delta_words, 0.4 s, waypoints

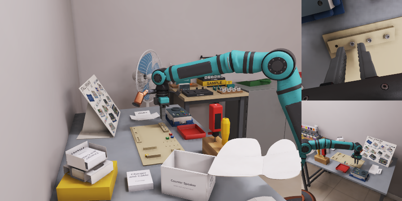R 49 452 1334, 0 100 0, 20 0 -98, 20. Camera 515, -1 26 97, 100 4 0

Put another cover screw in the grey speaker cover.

R left 3 down 33 near 2 tipaway 0
